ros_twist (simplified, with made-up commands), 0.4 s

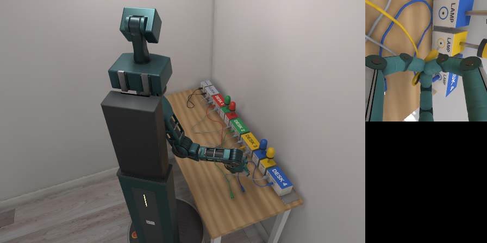R 154 -449 93, 49 -51 -71, -4 -83 56, 1, tips 0 -10 138, 4 2 135, -9 5 137. Base. Camera -833 -400 1287, 71 21 -67, 25 -97 -4

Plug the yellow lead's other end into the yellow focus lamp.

twist: {linear: {x: 0.043, y: -0.066, z: 0.031}, angular: {x: 0.34, y: -0.39, z: -0.80}}
gripper: {position: 0.008}
thumb: {thumb_x: 0.000, thumb_y: 0.000, thumb_z: 0.000}
index: {index_x: 0.000, index_y: 0.000, index_z: 0.000}
middle: {middle_x: 0.000, middle_y: 0.000, middle_z: 0.000}
cmd_vel: {linear: {x: 0.000, y: 0.000}, angular: {z: 0.000}}
